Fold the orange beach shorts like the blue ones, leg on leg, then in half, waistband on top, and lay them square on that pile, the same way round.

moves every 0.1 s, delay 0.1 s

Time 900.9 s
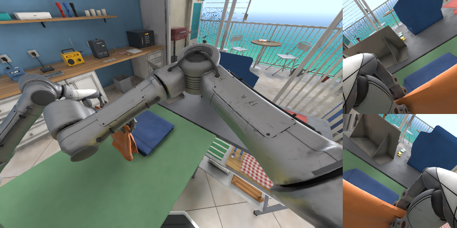C544 R452598330501599516559486580003t516535635i525553635m508555637r489550630e518532324 L413598358515599506441514421004t516466635i526447635m509446636r489447632e360595266

R505506500500501500500t506542480e498494498 L505506501t506458480
R506507501t506542480e500495499 L506507501500501500500t506458480
R506508502t506542480e500495499 L507508502t506458481
R507507503500501500500t506542480e501494499 L507507503t506458481
R507507503t506542480e501494499 L508506504t506458481
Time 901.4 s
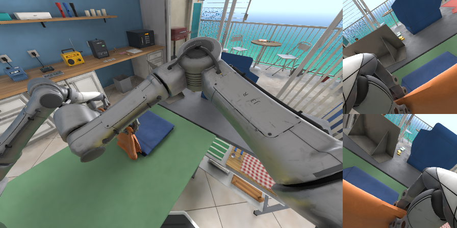C544 R454602331501599516559486579003t516535635i525553635m508555637r489550630e518529324 L416602359516599506440514421004t516466635i526447635m509446636r489447632e361597266

R507506504t506542480e501494499 L508506505500501501500t506458480
R508504506t506542480e504493500 L508505506t506458480
R509504508499501501500t506542480e504493500 L509504508t506458481
R510502509t506542480e506490500 L510503509499500501500t506458481
R511502511499500501500t506542480e509493502 L510502510t506458481
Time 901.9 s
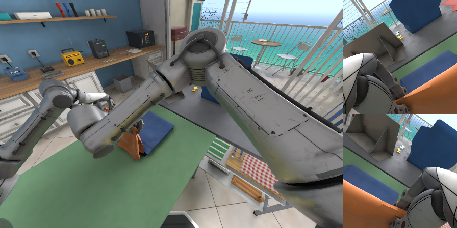C544 R457606335501599516561487579003t516535635i525553635m508555637r489550630e520525324 L420606363515599505440513421004t516466635i526447635m509446636r489447632e364599270

R511502511t506542480 L511502512t506458480
R511502512t506542480 L511502512t506458480
R511502513500500501500t506542480 L511501513500500501500t506458481
R511503513499500501500t506542480 L511502513499500501500t506458481
R512503512t506542480 L511503512t506458481
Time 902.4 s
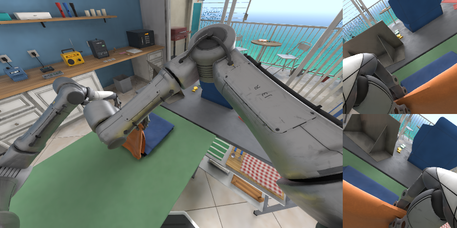C544 R463608342500599514560489579003t516535635i525553635m508555637r489550630e527524326 L425608371514599503439511421004t516466635i526447635m509446636r489447632e369600279

R511503511500500501500t506542480 L511503511500500501500t506458480
R511504511499501501500t506542480 L511504511500500501500t506458480
R510505510499501501500t506542480 L510504511499500501500t506458481
R510505510499500502500t506542480 L510505510499500501500t506458481
R510505510t506542480 L510505510499500501500t506458481
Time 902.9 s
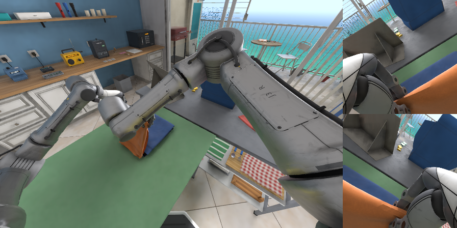C544 R467610348499599512561491579003t516535635i525553635m508555637r489550630e532526328 L430611377512599501439509421004t516466635i526447635m509446636r489447632e373600284

R509506509499500501500t506542480 L509506509t506458480
R508506509499500501500t506542480 L509506509499500501500t506458480
R509506509499500501500t506542480 L508506508t506458481
R509506508t506542480e511512505 L508506508499500502500t506458481
R508506507499500501500t506542480 L508505507t506458481
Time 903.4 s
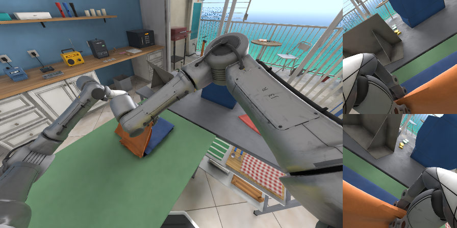C544 R472614353497599510561494579003t516535635i525553635m508555637r489550630e538528330 L434615382511599499439506421004t516466635i526447635m509446636r489447632e378601290

R507505507t506542480 L508505507t506458481
R506505506500501501500t506542480 L506505506500500501500t506458481
R505504505500500501500t506542480 L505504505t506458480
R505504504499500501500t506542480 L505503504499500501500t506458480
R505503503t506542480 L505503503t506458481
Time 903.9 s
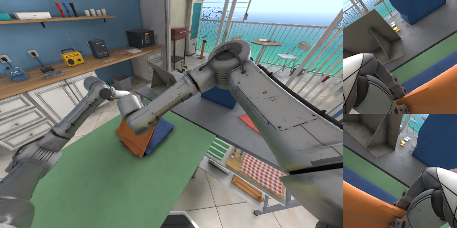C544 R474618357496600509561496579003t516535635i525553635m508555637r489550630e542532332 L437618386509600498439504421004t516466635i526447635m509446636r489447632e381601293

R504501501t506542480 Lt506458481
Rt506542480 Lt506458481
Rt506542480 Lt506458481
Rt506542480 Lt506458481
R501499499t506542480 Lt506458480
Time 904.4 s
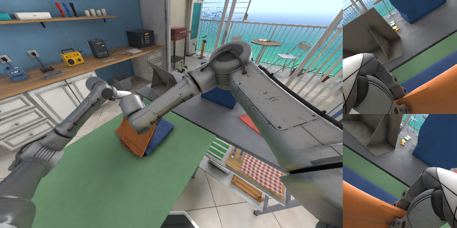C544 R475619358496600508561496579003t516535635i525553635m508555637r489550630e543533332 L437619386509600497439503420004t516466635i526447635m509446636r489447632e382601294

R502501501500500501500t506542480 L503501501t506458480
R504504503t506542480 L504503503t506458481
R506505505499500501500t506542480 L505505505499500501500t506458481
R506506505t506542480 L506506505t506458481
R507507506499501501500t506542480 L507507505499500501500t506458481
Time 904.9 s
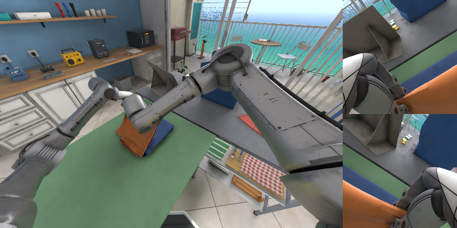C544 R476621360495600507561498580003t516535635i525553635m508555637r489550630e544534332 L439621388508600496440502420004t516466635i526447635m509446636r489447632e384601296

R507508506499500502500t506542480 L507507506499500501500t506458481
R508509506499500502500t506542480 L508508507499501502500t506458481
R508510507499500502500t506542480 L508509508499501502500t506458481
R508510508499500502500t506542480 L509510508498500501500t506458481
R509511508498500502500t506542480 L508510508498500501500t506458481
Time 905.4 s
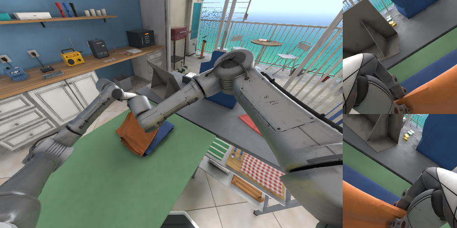C544 R479626364492600504561501579003t516535635i525553635m508555637r489550630e548538333 L442627392506600494439499421004t516466635i526447635m509446636r489447632e388602299

R509511508t506542480 L508511508499500502500t506458481
R509511508499501502500t506542480e505507501 L509511508499500502500t506458481
R509511508499501502500t506542480 L509511508499500502500t506458481
R509511508498500502500t506542480 L509511508499500501500t506458481
R508512508498500502500t506542480 L509511507498500501500t506458481
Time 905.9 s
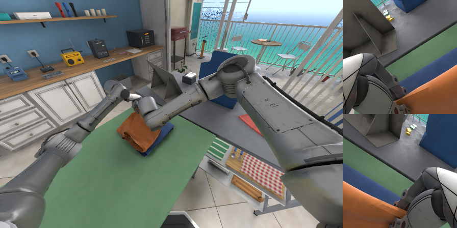C544 R483633368489599501561506579003t516535635i525553635m508555637r489550630e552542334 L446633397503599490439494421004t516466635i526447635m509446636r489447632e394602304

R508512508498500502500t506542480 L508511507498500502500t506458481
R508511507t506542480 L508511507499500502500t506457481
R508511507499500502500t506542480 L507510507499500502500t506457481
R507510506498500502500t506542480 L508509506499500502500t506457480
R507509506t506542480 L508509506499500502500t506457480
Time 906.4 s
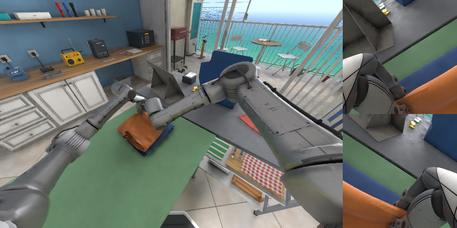C544 R487640373486599497560510579003t516534635i525553635m508555637r489550630e556547335 L449640401501599487439490421004t516466635i526447635m509446636r489447632e400601308

R507508505499500501500t506542480 L506509505499500501500t506457480
R506508505499500502500t506542480 L505508504499500501500t506457480
R505506504t506542480 L505506504499500501500t506457480
R505505503499501501500t506542480 L505504503499500501500t506457480
R503503501t506542480 L503502501t506457480
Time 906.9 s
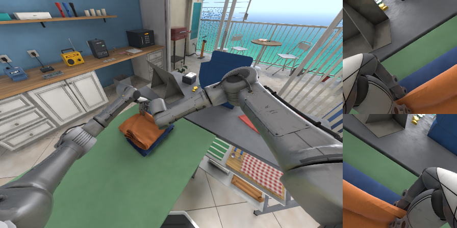C544 R489644376485599495560513579003t516534635i525553635m508555637r489550630e559551335 L452645404499599484440487421004t516466635i526447635m509446636r489447632e406601311

R502501500t506542480 Lt506457480
Rt506542480 L501500499t506457480
Rt506542480 Lt506457480
Rt506542480 Lt506457480
R503500500t506542480 L503500500t506457480
R504502501t506542480 L505502500500500501500t506457480
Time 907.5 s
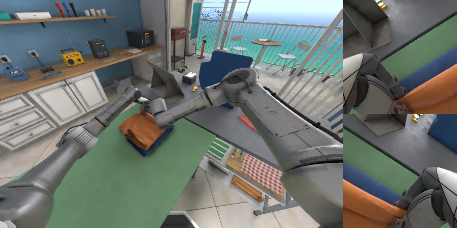C544 R490645376484599494560514578003t516534635i525553635m508555637r489550630e559552335 L452645405499599484440486421004t516466635i526447635m509446637r489447632e407600312

R506504502499500501500t506542480 L506504501499500501500t506457480
R508505503t506542480e502501500 L507505502t506457480
R509505503499500501500t506543480e503501500 L509506502499500501500t506457480
R508505503t506542480m497484491e503505500 L509507502t506457480
R508506502499500500500t506542480 L508508501499500501500t506457480
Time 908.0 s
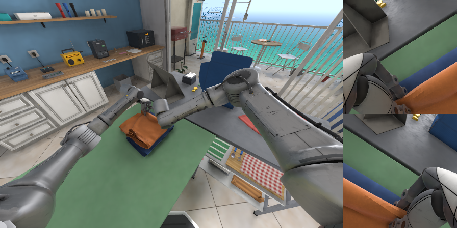C544 R492647378483598493560516578004t516534635i525553635m508555638r489550630e561552335 L455647406497598482440484421004t516466635i526447636m509446637r489447632e411600314

R508506502499500500500t506542480 L507508501t506457480
Rt506542480 Lt506457480
Rt506543480 L505507500t506457480
Rt506542480 Lt506457480
Rt506542480 Lt506457480
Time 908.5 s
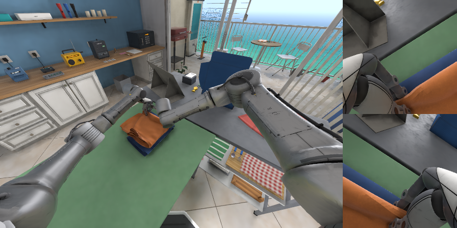C544 R494648379482598492560518578004t516534635i525553635m507555638r489550630e563553336 L456648408496598481441482422005t516467635i526447635m509446637r489447632e414599317

Rt506542481i493478489 L503507499t506457480r500502499
R504505501t503531488i497489495m499494495r500507502 L504507500t503468487i496510495m497505495r500494501
R505505502t499504497i500513501m500511499r500519503 Lt499495497i500486501m499484500r500478502
R505506502t497481500i500532501m500531499r500539502 L505507501t497518499i500472501m498470499r500466501
R505505502t496474500i500534500m500531499 L504507501501500498500t496525500i500471500m500470501r500475499
R504503501t496473499i499526498m499529499 L503506500t496525499i500476498m499477499r500484498
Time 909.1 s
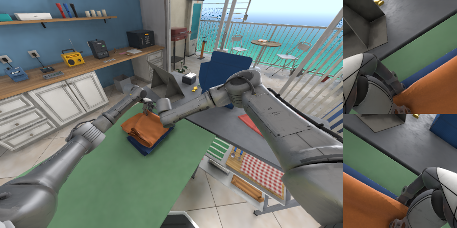C544 R494648380482598492560518578016t516533634i526565636m507565635r488569633e563553336 L457648408496598481440482422019t515469634i525435636m508434635r489428634e414598317

R502504500500500499500t497481497i498522496m499520498r500512498 L501505499t497518498i499478496m498480498r500492497
R502504500t499491498i497515496m499516499r500508499 L501504500t498512498i499484497m498481499r500494498
R502503501t500502500i500502500m500515501r500502499 L501503500i499491499m498484500r500497500
R503502501501500500500t501507501i501494502m500505501r500498500 L501503500t499504500i500504502m499489501
R502499501t501508502i501492503m501494502 L501502499t500500501i501508502m500496501
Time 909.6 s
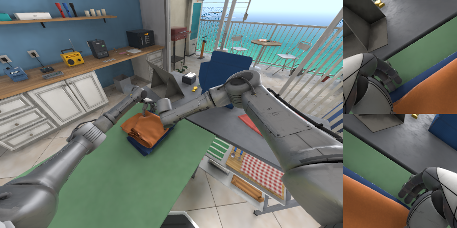C544 R495649380483598492560517578076t511505633i523598633m506598633r489593631e563554335 L458649409497598482440484421076t511495632i524401633m505406633r488409631e415599316

R502499500t501507501m501491502 L501501499500500499500t500498501i501508502m501507502
R502500500t501507500 L501501500t501496501m501510502
R502500501t501506500m500497500 L501502500t501495500m501508501
R502500502t501506500 L502502500501500500500t501493500
R502500502501500499500 L502502500t501492501m501503500
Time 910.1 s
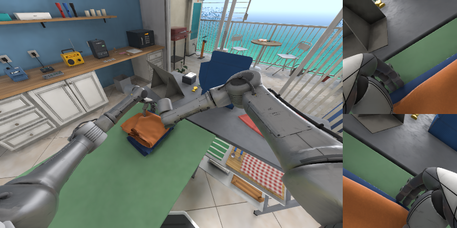C544 R496649381483598493560516578063t512511634i525590636m507590636r489591631e563554335 L459649409498598482440484421071t511496633i525410636m506408635r488409632e416598317

R502501501t501505500 L502502500501501499500t501491501m500503500
R502501501 L502502501t502490501
R503501502 L503502501t502488501m500502500
R503501502t501506500 L503503501501500499500t502487500m500501500
R503501502 L503503501t502487500
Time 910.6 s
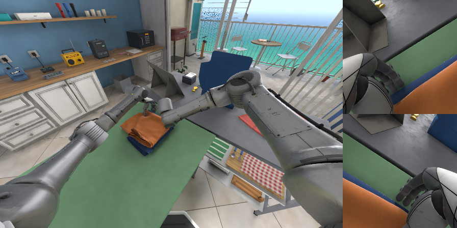C544 R497649382484599493560515579063t512511634i525590636m507590635r489591631e563554335 L460649410498598482440485422067t511494634i525410636m506411635r488409632e417598318

R503501502501500499500 L503503501t502486500m500499500
L503503501t502485500
R502501502 L503503501
R503501502t501507500 L503503501502500498500t503484499
hold
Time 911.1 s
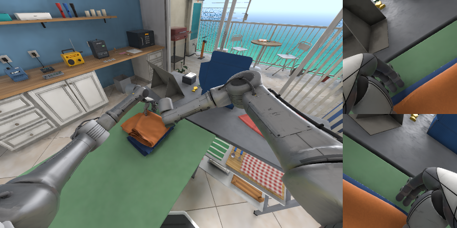C544 R498649383485599494560514579063t512511634i525590636m507590635r489591631e564554335 L460649411498598482440485422065t512492634i525410636m506410635r488409632e418597318

Lt503484499
hold
Rt501507499 Lt503485499
hold
Lt503484499
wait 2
R501497500t501505500 L502500499
R501492500 L502495499
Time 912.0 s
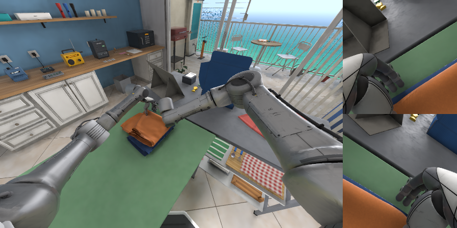C544 R498649383485599494560514579061t512513634i525590636m507590635r489591631e564554335 L461649412498599483440486421062t512488634i525410636m506410635r488409632e418597318

R501486500 L501489499
R500481499t500501500e499486500 L500482499e499497501
R500477498t500497501 L500477498t500499500e499492504
R500476498t499495500 L501476498t498510501e499488505
R500477499 L501477498t498513501
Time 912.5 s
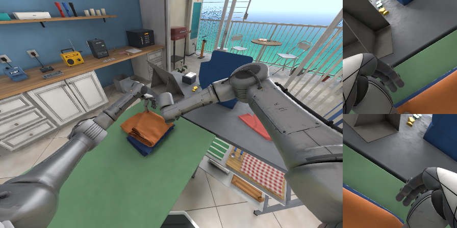C544 R498640383485599494560514579058t513515634i525590636m506590635r489591631e565548334 L461641411499599484440487421048t515475633i525410636m506410635r488409632e416596317

R501479500 L500480499t498511501
R501482499t500499500 L500482499t499506500
R500485499 L500484499
R500490499 L500489498
hold
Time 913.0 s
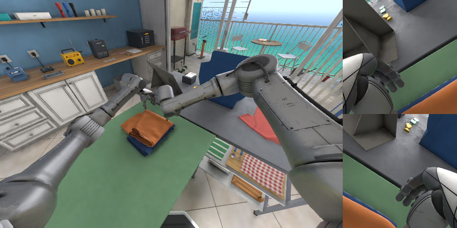C544 R498631383485599494560514579062t512512634i525590636m506590635r489591631e566541334 L460632411500599484440487421061t512488634i525410636m506410635r488409632e414592319

hold
L501499499
hold
R499497497501498499500 L499495496
R498494494501495499500 L495491492
R496492492502493499500 L491488489501499500500
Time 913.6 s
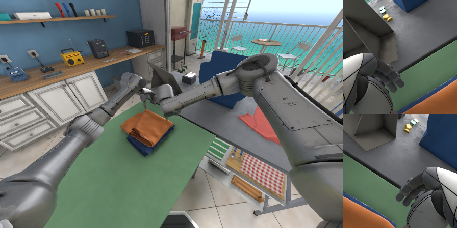C544 R498630383486599494559513579062t512512634i525590636m506590635r489591631e566541333 L460631410500599484439487421062t512488634i525410636m506410635r488409632e413592319

R496491491502492498500 L490485488
R495491491502491498500 L490484487501499500500
R495490491503490498500 L488483486
R494490490503489498500 L487483484501499500500
R494490490503488498500e498492499 L487481482
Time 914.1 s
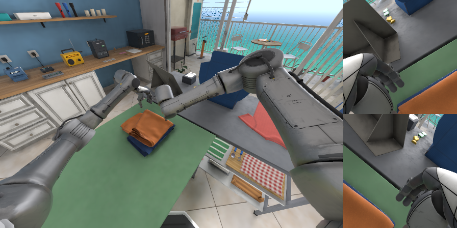C544 R496626379490599496547508588062t512512634i525590636m506590635r489591631e567537333 L455624405500599486441489420062t512488634i525410636m506410635r488409632e405593315

R493490489503488498500 L485483481500499500500
R492491488503487498500 L484484480501499500500
R492493489504487498500 L483487479501498500500
R492496489504486498500 L483489478
R492497489504485500500 L482492477500499500500
